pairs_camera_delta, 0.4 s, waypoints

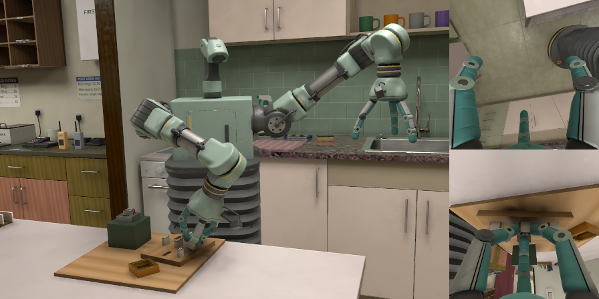R -85 231 1170, -38 85 37, -82 -11 -57, 15, tips 0 -17 146, 15 11 146, -10 5 143. L 429 -40 1210, 3 99 17, -100 2 6, 142, tips 0 82 147, 71 -41 147, -71 -41 147. Camera 463, -3 -99 -16

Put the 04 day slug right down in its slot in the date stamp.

R: position x=-48 y=-65 z=+11 rotation rx=+0.9 ry=+15.0 rz=+2.9 grip=-14 thumb thumb_x=+0 thumb_y=+5 thumb_z=-2 index index_x=-4 index_y=-6 index_z=-3 middle middle_x=+0 middle_y=+0 middle_z=+0 | L: position x=+0 y=+0 z=+0
